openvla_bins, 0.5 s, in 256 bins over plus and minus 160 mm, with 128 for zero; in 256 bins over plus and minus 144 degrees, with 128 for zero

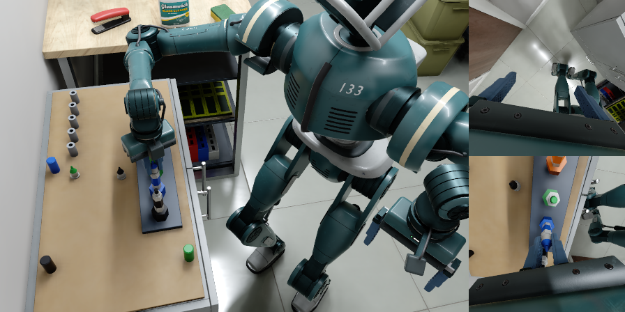R -196 26 1012, -4 64 77, 83 -40 38, 18. L 288 182 727, -4 64 77, -71 -56 43, 110. Base. Camera 939, 4 -64 -77

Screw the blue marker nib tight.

128 128 128 130 94 87 76 128 128 128 128 128 128 255 128 128 128
